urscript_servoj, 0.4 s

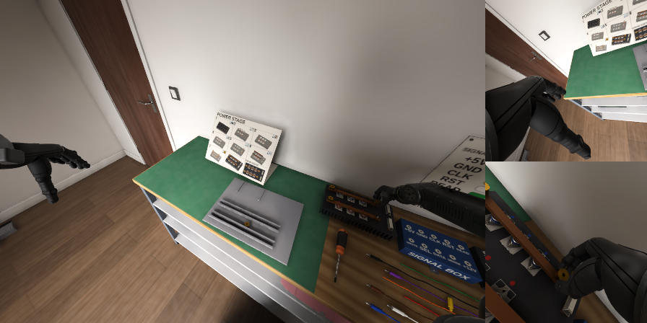R joints 55 79 -84 65 85 -26 19, 471 -640 81, -1 1 -100, 90 -45 -1, 13, tips 11 27 104, 20 52 105, 5 52 105, -8 33 50, -18 33 45. L joints 156 84 -130 127 86 -80 42, 425 330 404, 0 0 -100, -100 0 0, 81, tips 13 10 103, 18 -89 104, 3 -90 105, -11 -90 102, -24 -88 86. Torso joints 837. Base. Camera 137 -12 664, 75 -10 -65, -13 -99 0
servoj([0.9521, 1.3849, -1.4677, 1.1270, 1.4785, -0.4484, 0.3332]) # right
rq_move(214) # right
set_thumb([0.011, 0.027, 0.104]) # right
set_index([0.020, 0.052, 0.105]) # right
set_middle([0.005, 0.052, 0.105]) # right
set_ring([-0.008, 0.033, 0.050]) # right
set_little([-0.018, 0.033, 0.045]) # right
servoj([2.7310, 1.4731, -2.2718, 2.2153, 1.4960, -1.3922, 0.7318]) # left
rq_move(0) # left
set_thumb([0.013, 0.010, 0.103]) # left
set_index([0.018, -0.089, 0.104]) # left
set_middle([0.003, -0.090, 0.105]) # left
set_ring([-0.011, -0.090, 0.102]) # left
set_little([-0.024, -0.088, 0.086]) # left
set_torso([0.837])
set_base([0.000, 0.000, 0.0000])

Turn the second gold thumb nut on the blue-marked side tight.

servoj([1.0034, 1.2680, -1.4366, 1.1812, 0.8411, -0.9896, 1.5546]) # right
rq_move(254) # right
set_thumb([0.014, 0.038, 0.100]) # right
set_index([0.019, 0.044, 0.103]) # right
set_middle([0.005, 0.045, 0.103]) # right
set_ring([-0.008, 0.033, 0.049]) # right
set_little([-0.018, 0.034, 0.043]) # right
servoj([2.7299, 1.4715, -2.2724, 2.2133, 1.4961, -1.3902, 0.7312]) # left
set_base([0.000, 0.000, 0.0001])
